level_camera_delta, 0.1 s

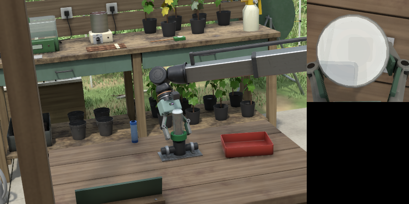R 41 692 1710, 23 81 -53, -92 0 -39, 72. Base. Camera 770, -2 31 95, 100 7 0

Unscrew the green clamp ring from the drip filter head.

R501499500499570500500 B500500500
